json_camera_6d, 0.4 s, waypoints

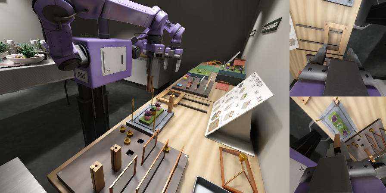R 30 -114 598, -7 90 43, 48 41 -78, 21. L 171 -180 831, -7 90 43, -85 -28 45, 67. Base. Camera 392, 7 -90 -43
{"right": {"position": [0.030, -0.114, 0.598], "rotation": [0.872, -0.149, 0.466, 0.484, 0.406, -0.775], "gripper": 0.021}, "left": {"position": [0.171, -0.180, 0.831], "rotation": [-0.526, 0.337, -0.781, -0.848, -0.281, 0.450], "gripper": 0.067}, "base": [0.000, 0.000, 0.000]}

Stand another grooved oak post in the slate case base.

{"right": {"position": [0.057, -0.166, 0.688], "rotation": [0.589, -0.316, 0.743, 0.805, 0.305, -0.509], "gripper": 0.000}, "left": {"position": [0.171, -0.180, 0.831], "rotation": [-0.526, 0.337, -0.781, -0.848, -0.281, 0.450], "gripper": 0.067}, "base": [0.000, 0.000, 0.000]}
